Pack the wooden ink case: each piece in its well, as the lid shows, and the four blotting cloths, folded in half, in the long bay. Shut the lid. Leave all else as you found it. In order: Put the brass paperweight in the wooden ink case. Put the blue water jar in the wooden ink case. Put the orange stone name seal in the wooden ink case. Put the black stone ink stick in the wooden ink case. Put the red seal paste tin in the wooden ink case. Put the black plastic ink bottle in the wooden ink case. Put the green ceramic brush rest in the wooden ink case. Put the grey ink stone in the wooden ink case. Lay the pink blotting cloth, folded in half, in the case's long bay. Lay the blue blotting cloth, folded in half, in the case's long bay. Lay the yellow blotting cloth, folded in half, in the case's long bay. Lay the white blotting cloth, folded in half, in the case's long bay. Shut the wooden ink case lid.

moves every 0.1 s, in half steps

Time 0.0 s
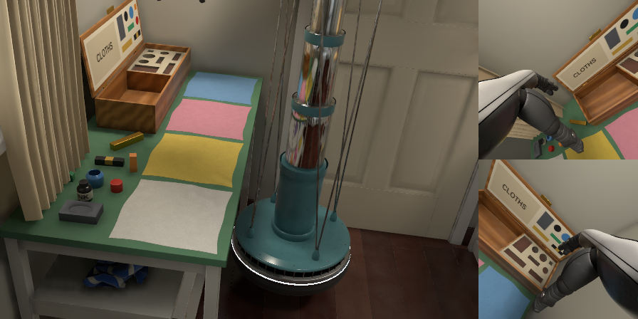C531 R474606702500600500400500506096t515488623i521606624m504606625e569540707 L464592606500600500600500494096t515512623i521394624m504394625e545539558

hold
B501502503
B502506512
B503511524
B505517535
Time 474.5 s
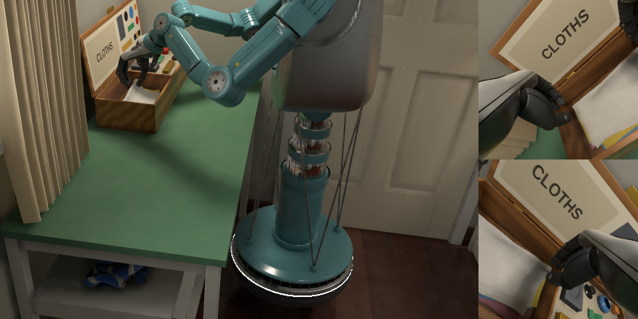C531 R431665659491600501401491512016t515531624i521562626m504563626e519634696 L429659609495600502599505488016t515469624i521437626m504437625e499634549

R500540510501500508500 L539498486498500500500
R498540510501500508500 L539498486
R497538508501500508500 L541500486
R493536507501500508500 L541500484
R487534506501500506500 L539498484
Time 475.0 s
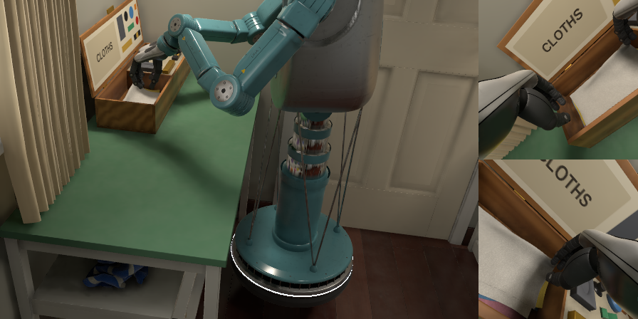C531 R430674661484599502402484512016t515531624i521562626m504563626e524637696 L439659606495600501599505488016t515469624i521437626m504437625e504637544

R479532503501500506500 L537500484
R475530502 L537500484
R475530504499500504500 L537502482
R479524503 L538502480500500500500
R483520503 L538502480500502502500e521502469
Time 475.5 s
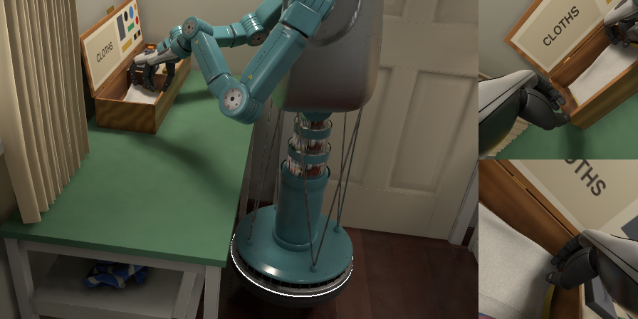C531 R424683662480598502403480512016t515531624i521562626m504563626e522637693 L450659601494600501599506488016t515469624i521437626m504437625e510640538

R488514502502500502500 L536504477
R492508501 L534506477500502502500
R496504499 L534506477499504504500
L534506475501504504500
R500494500 L535508473501504504500
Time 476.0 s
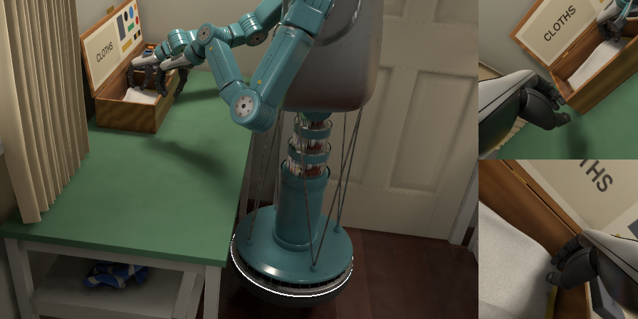C531 R422685662479598503403479512016t515531624i521562626m504563626e521637691 L459660595491600501598509485016t515469624i521437626m504437625e518640528

R502486500 L533508473
R504476501 L530510474500502502500
R504470501 L528512474500504502500
R504462499e498494516 L526516474501504504500
R504454499e497492518 L522520473501504504500
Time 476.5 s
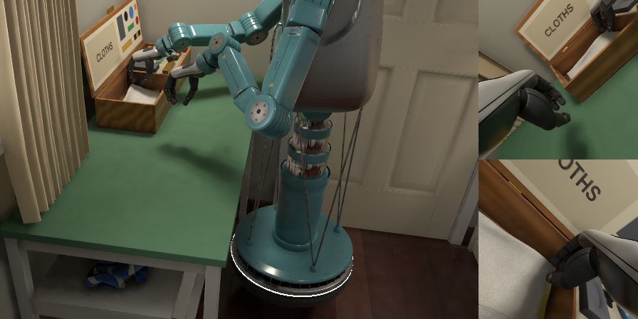C531 R423680662479598503403479512016t515531624i521562626m504563626e521636694 L466662588489599502598512482016t515469624i521437626m504437625e527638518

R506452501499500504500e501496516 L520522473501504504500
R508454501501500508500e508500515 L516526472499504504500
R510454502502500510500 L515528472499504504500
R510456502502500510500 L513530472502504502500
R508460501500500510500 L510526475502504502500
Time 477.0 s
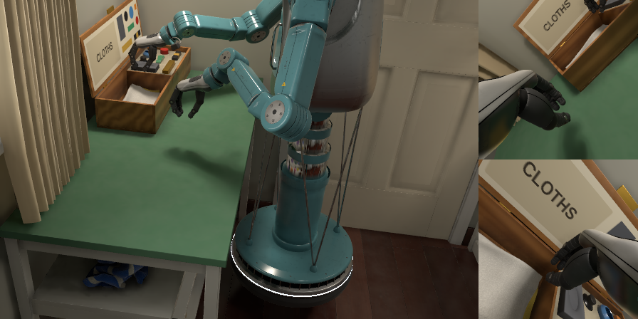C531 R425666663472596504405472511016t515531624i521562626m504563626e523636698 L471670581485599503596516479016t515469624i521437626m504437625e536633508

R506468501501500508500 L509522481500502502500
R504478501501500506500 L506514487500502502500
R502488500 L504508490
R500494500
L500502500
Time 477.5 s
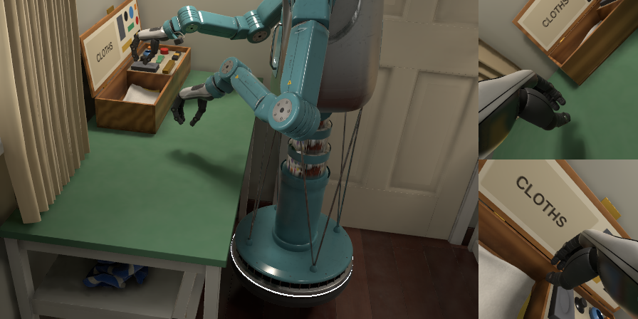C531 R425661663468595504406468511016t515531624i521562626m504563626e524636699 L473673577483599504596517477016t515469624i521437626m504437625e539630504

hold
L500500500
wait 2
R500490500499500504500t500498500i500502500m500502500
R498478502501500508500t500492500i500508500m500508500
R497462504502500512500t500490500i500510500m500509500
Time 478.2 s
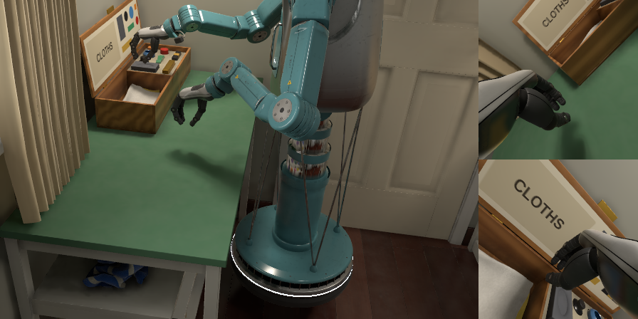C531 R425659663465594504407465511020t515529625i521565626m504565626e524636700 L473673577483599504596517477016t515469624i521437626m504437625e539630505

R495448505502500514500
R493436505503500519500
R491428507503500523500i500501500e496492514
R491424507502502525500e494490513
R491422507504502525500
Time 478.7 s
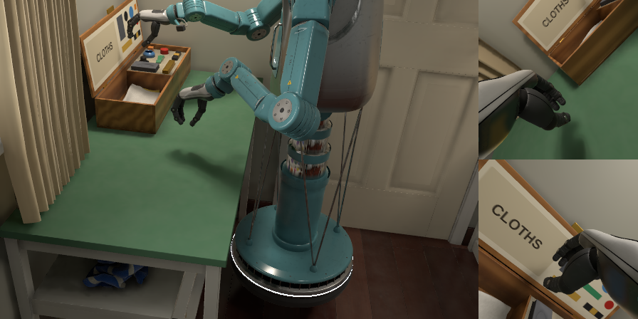C531 R423641664449586506415449511036t515521624i521572626m504572626e523635702 L473673577483599504596517477016t515469624i521437626m504437625e539630505

R491422507504500525500
R491426507503500523500
R483434507503500523500
R472444508503500521500
R456460507501500516500
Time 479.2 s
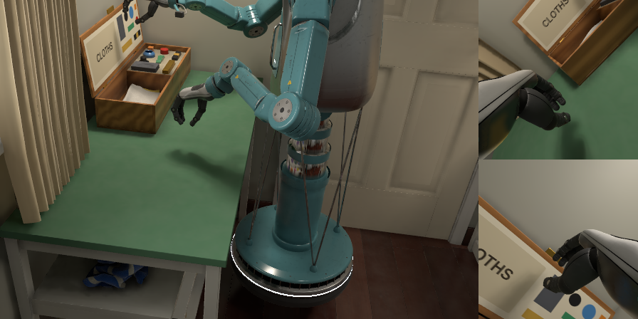C531 R419624666434575508426433509036t515521624i521572626m504572626e521633703 L473673577483599504596517477016t515469624i521437626m504437625e539630505

R444476509500500510500
R442488507e467476491
R448494506502500502500
R463498504502500502500
R475500502
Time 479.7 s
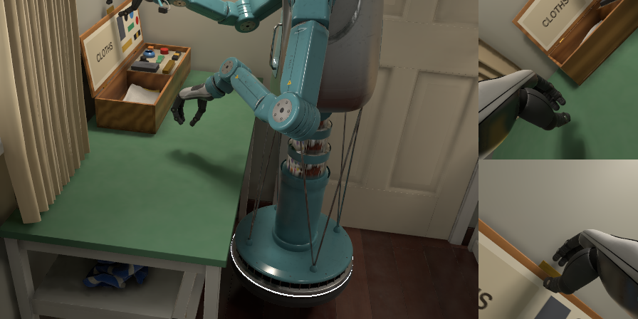C531 R404619668429570509431428509036t515521624i521572626m504572626e513627700 L473673577483599504596517477016t515469624i521437626m504437625e539630505

R490500502500500502500
hold
hold
R500500500
R498502500
R498504500
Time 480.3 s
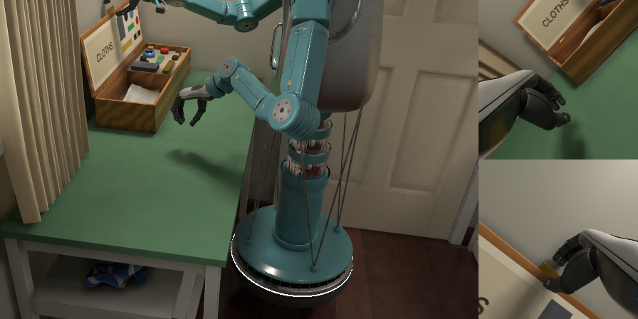C531 R403619668428569509431428509036t515521624i521572626m504572626e513627699 L473673577483599504596517477016t515469624i521437626m504437625e539630505

R498506502
R498510502
R498512500500498500500
R498512500
R500512502
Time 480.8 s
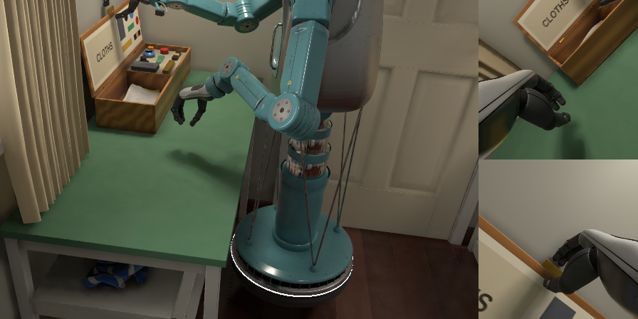C531 R402621668428569509431428508036t515521624i521572626m504572626e513628699 L473673577483599504596517477016t515469624i521437626m504437625e539630504

R500512500
R500510500
R498510500
R500512500
R502512500
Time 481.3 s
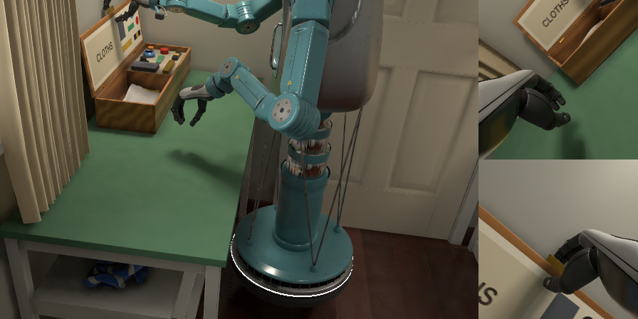C531 R402624668428569509431428508036t515521624i521572626m504572626e514629699 L473673577483599504596517477016t515469624i521437626m504437625e539630504

R504510499
R506506499500500498500
R510502498
R512500498500500498500
R512500498i500498500
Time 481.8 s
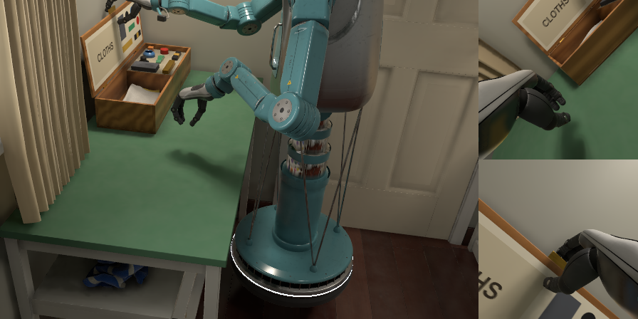C531 R404626668429570509430429508036t515521624i521574626m504572626e516630699 L473673577483599504596517477016t515469624i521437626m504437625e539630505

R512500500498500498500
R512498500i500497499
R512498500501500496500
R510498498501500496500
R510498498
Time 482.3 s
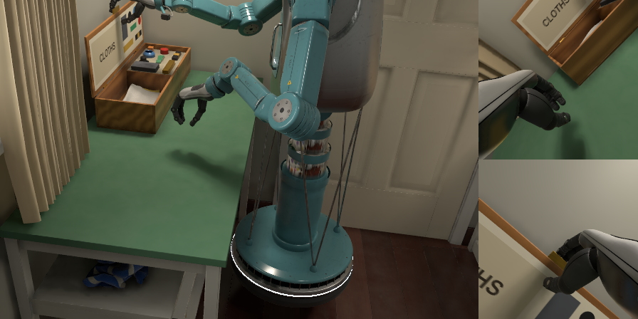C531 R407625668431572508429430508036t515521624i521572625m504572626e517630700 L473673577483599504596517477016t515469624i521437626m504437625e539630504

R510498498498500498500
R508498499
R506498499500500498500
hold
hold
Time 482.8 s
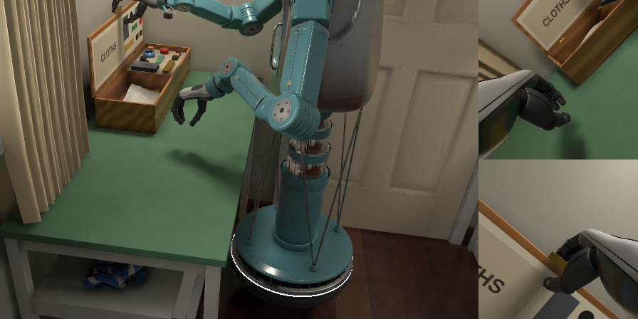C531 R409625668432573508428432509035t515521624i521571625m504572626e517631701 L473673577483599504596517477016t515469624i521437626m504437625e539630504

R502500500i500500501
hold
R500498500t500504500i500501501m500496500
R500496500500502500500t500505500i500501500m500494500
R502494500t500505500e495494503
R509494497500502500500t500505500m500499500
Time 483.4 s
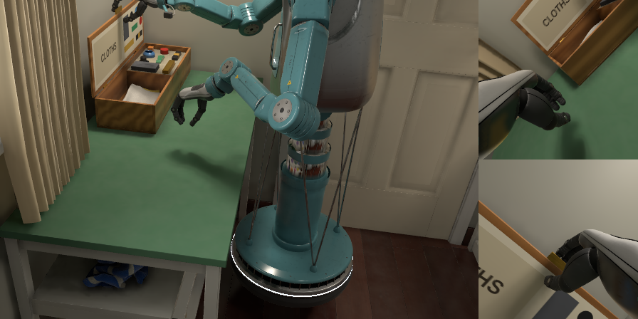C531 R410624668432573509428432509030t515525624i521573626m504568626e517630701 L473673577483599504596517477016t515469624i521437626m504437625e539630505

R519498497500504500500t500504500
R527500496t500501499i500497499m500498499
R529500496500504500500t500503499i500495499m501496499
R531502497500504502500t500507498i500492499m501494499
R531504495500504502500t501510497i500492498m500494498
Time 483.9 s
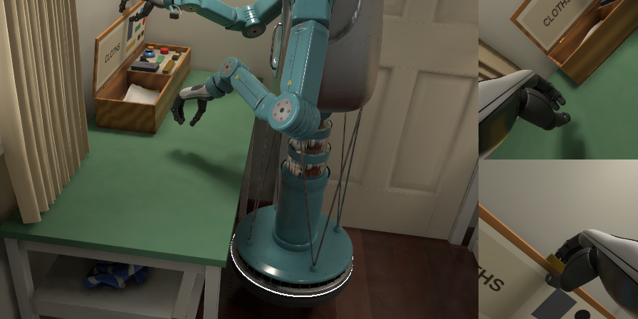C531 R416624667432573511428431512022t515530623i521569625m504565625e520633701 L473673577483599504596517477016t515469624i521437626m504437625e539630505

R531506497500504500500
R529506494500504500500t501507498i500495499m500496499
R529508496502504502500
R529508494502504502500
R531510495t500503500i500498500m500497500e520512503
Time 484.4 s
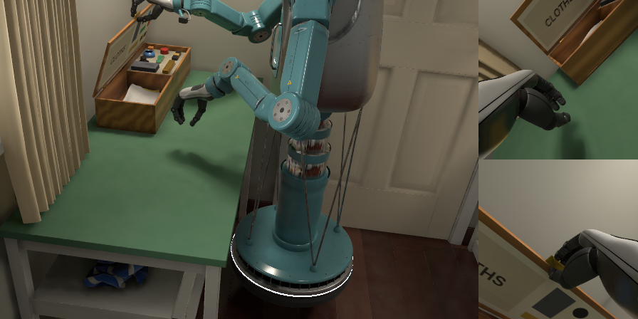C531 R424626666431572513430430514006t517540621i521561623m504561624e526637701 L473673577483599504596517477016t515469624i521437626m504437625e539630505

R529510494500504502500e520510503
R529512496t500502500
R529512496502504502500t499500500m500497499
R529514496502504502500t499498501i500501501m500498500
R527514496500504502500t499497501i500503501m500499500
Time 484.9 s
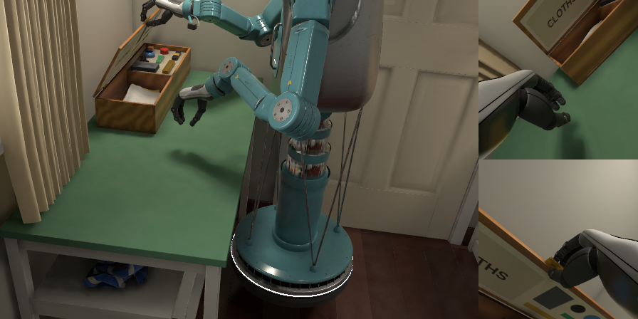C531 R432629665431570516432429515005t516539622i521560624m504559625e531640701 L473673577483599504596517477016t515469624i521437626m504437625e539630505

R527514496500504502500t500497501
R527516496502502502500t500497501i500502501
R525518496502502502500
R525520496502504502500t499493502m500505501
R523518495500504502500t499493501
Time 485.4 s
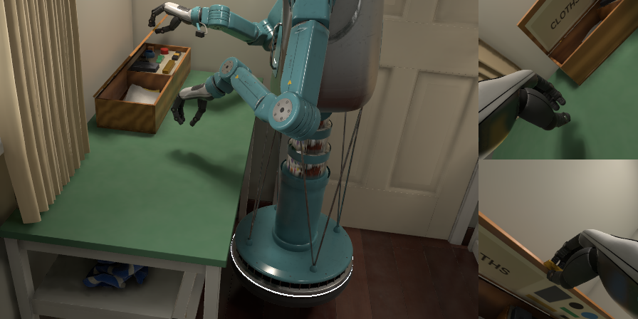C531 R439633664430569518433427517012t516534624i521563625m504559625e538644700 L473673577483599504596517477016t515469624i521437626m504437625e539630505

R512512498500502502500t499493501m500504500
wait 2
R500500500t501501500
Rt501502500
Rt501503500
R502502500t501504500
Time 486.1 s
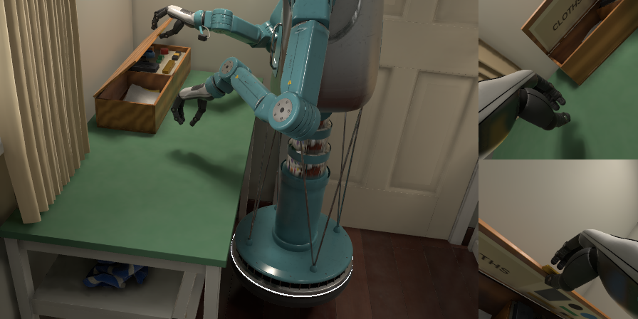C531 R441635664429568519434427518021t515527625i521563625m504563625e540645700 L473673577483599504596517477016t515469624i521437626m504437625e539630505

R506504503
R510508502500502502500t501504499
R514514500t500504499
R519518497502502502500
R519520497502504502500
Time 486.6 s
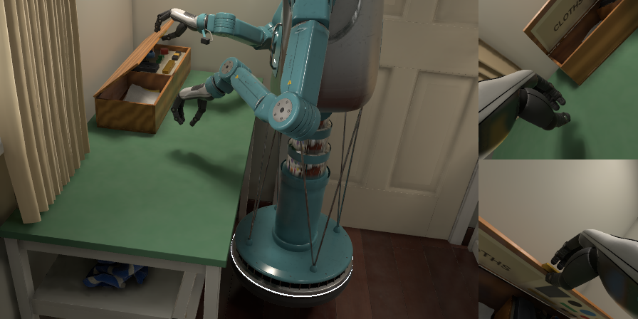C531 R444637664429567520435426518018t515530624i521563625m504563625e544646700 L473673577483599504596517477016t515469624i521437626m504437625e539630505

R521524497501504504500
R521526497
R521528497502502502500
R519530497502504502500
R519530497501504504500
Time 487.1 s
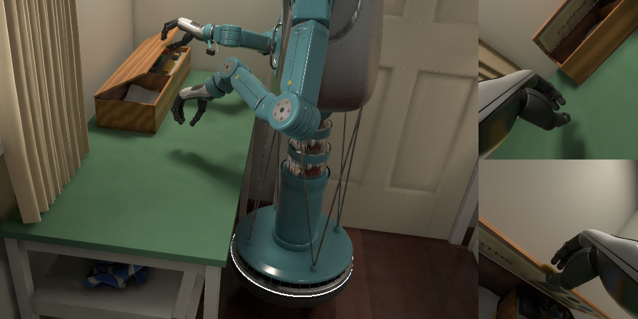C531 R449644663427565523438424519017t515531624i521563625m504563625e550648699 L473673577483599504596517477016t515469624i521437626m504437625e539630505

R519530497
R516530499e515502504
R514532498500500502500e513500506
R510532500
R510530498502500502500
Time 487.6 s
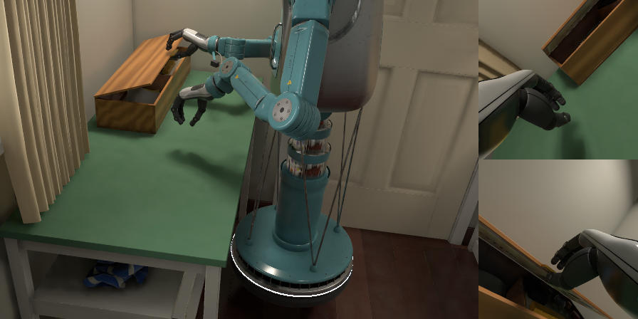C531 R453652663426563524440423519017t515531624i521563625m504563625e555648699 L473673577483599504596517477016t515469624i521437626m504437625e539630505

R509528497502500502500
R508526499
R506524499500500502500t500501499
R504524499
R502522500
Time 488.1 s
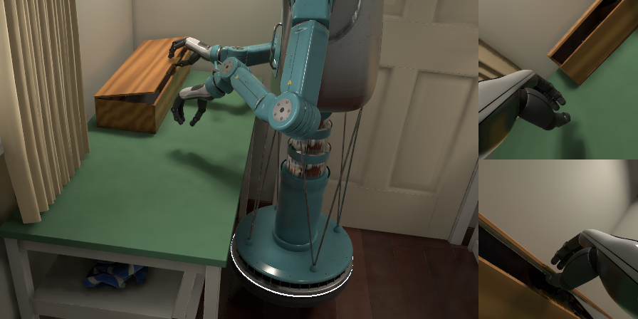C531 R455659662425562524441421519018t515530624i521563625m504563625e557649699 L473673577483599504596517477016t515469624i521437626m504437625e539630505

R502520500
R502516500t500502500
R502514498
R500514500
R500512500
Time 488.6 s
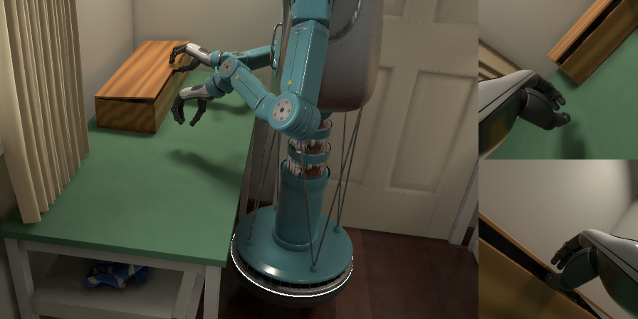C531 R455664662425562524441421519018t515530624i521563625m504563625e558649698 L473673577483599504596517477016t515469624i521437626m504437625e539630505

R500510500
R500510500
R500508500
R500506500
R500506500
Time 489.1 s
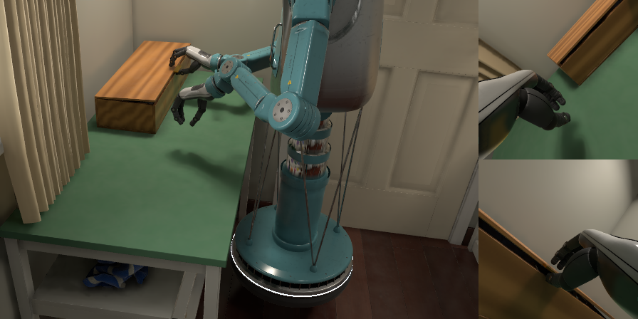C531 R455666662425562524441421519018t515530624i521563625m504563625e558649698 L473673577483599504596517477016t515469624i521437626m504437625e539630505

R500508500
R500508500
R500506500t501502500
R498506500
R498506500
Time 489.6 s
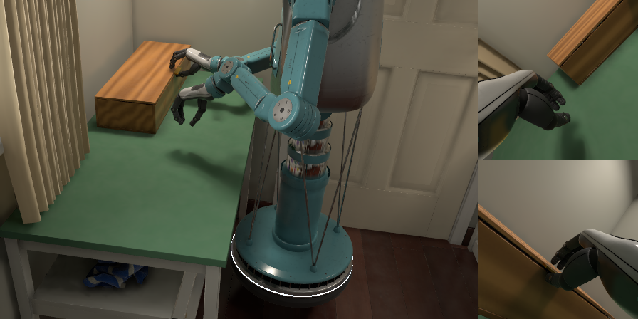C531 R455668662425562524441421519018t515530624i521563625m504563625e558649697 L473673577483599504596517477016t515469624i521437626m504437625e539630505

hold
R500504500
Rt501503500
hold
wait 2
R502500500t500498499i500504500m500504500 Lt500505500i500496500m500496500
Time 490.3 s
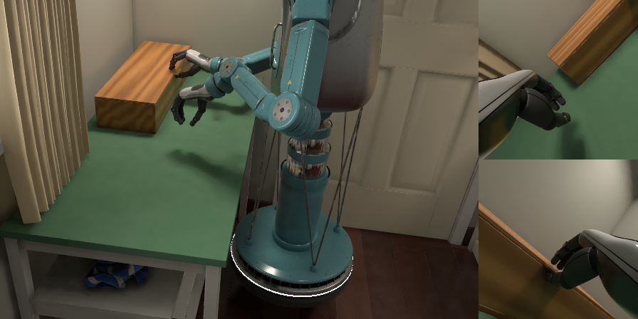C531 R455669662425562524441421519017t515531625i521563625m504563625e558649697 L473673577483599504596517477016t515469624i521437626m504437625e539630505

R506500499t500491499i500510500m500510500 L500500498t500510500i500491500m500490500
R512500498t500483499i500515500m500515500 L502500498t500515500i500486500m500485500
R519502497t500479499i500518500m500516500 L502500498t500518500i500483500m501484500
R525502498t500480500i500518500m500518500e511498508 L503500496t500519500i500482500m501483500
R527500496t500482500i500518500m500518500 L503500496t500519500i500481500m500482500
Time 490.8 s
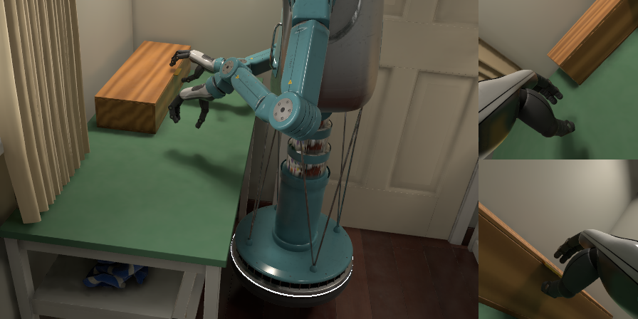C531 R459669662425562524441421519057t515510624i521583625m504582625e561649698 L473673577483599504596517477055t515488625i521418626m504419626e539629504

R527500494t500482501i500518500m500519500 L503500496t500519500i500484500m500481500
R527500494t500486500i500517499m500518500 L505500497t501515499i500485499m500481499
R525498494500500498500t500488499 L505500495t500512498
R524494492499500496500 Li500492499m500493500
R522492487497500493500 L503500496
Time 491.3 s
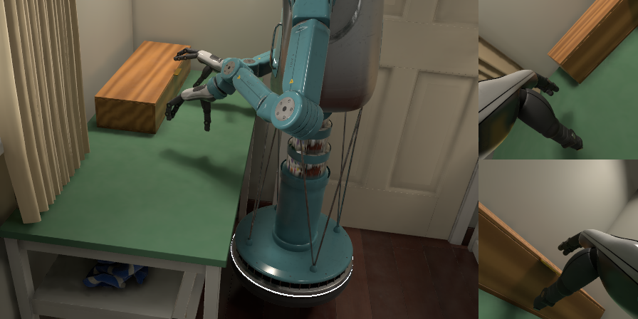C531 R465669660426562524441422519096t515490624i521605624m504605625e565649699 L474673576483599504596517477096t515509624i521398625m504395625e540628503

R520492487497500491500 L503500496
R521490485497500491500 L503500496
R521490485497500491500 L503502496
R521488485497500491500 L505502495
R521488485499500492500
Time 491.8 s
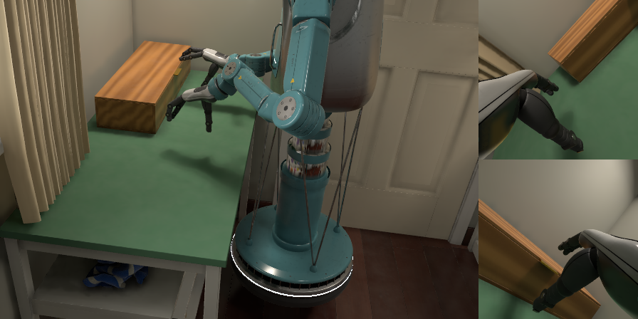C531 R472666656431569522434428521096t515488623i521606624m504606625e569650697 L475673575483599504596517477096t515512623i521396625m504394626e541627502

R521488485497500491500 L503500496
R519488485497502493500 L503500496
R519488485497502493500 L505500497
R521490485497500491500 L505500497
R518490489499500492500
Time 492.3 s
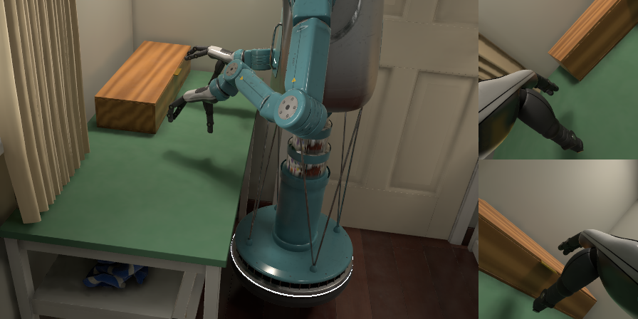C531 R477664652436574521429433523096t515488623i521606624m504606625e572650694 L476673574483599504596517477096t515512623i521396625m504394626e542626501

R514492490499500494500 L502500498
R509496493
R505496495498500498500 L500500498
R502498498
hold
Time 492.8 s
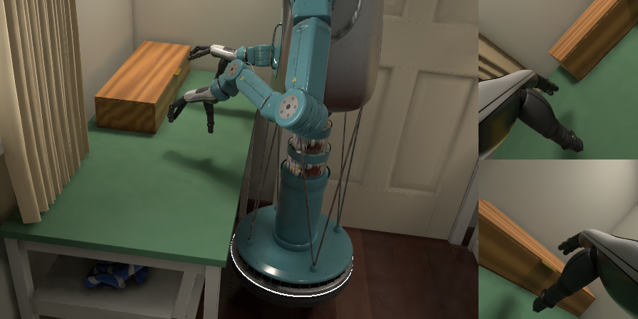C531 R480662651439577520427436524096t515488623i521606624m504606625e573650692 L476673573483599504596517477096t515512623i521396625m504394626e542626501

hold
hold
hold
hold
hold
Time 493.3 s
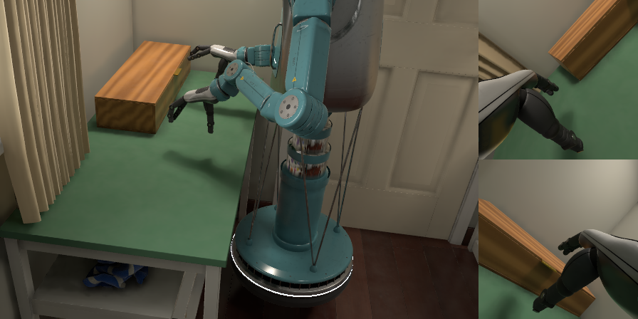C531 R480662651439577520427436524096t515488623i521606624m504606625e573650693 L476673573483599504596517477096t515512623i521396625m504394626e542626501

hold
hold
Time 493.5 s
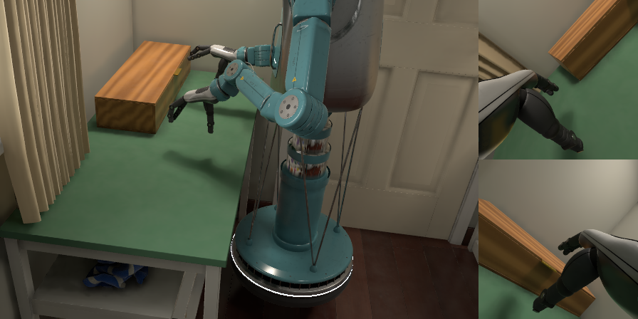C531 R480662651439577520427436524096t515488623i521606624m504606625e573650693 L476673573483599504596517477096t515512623i521396625m504394626e542626501

hold
hold
hold
hold
hold
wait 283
done
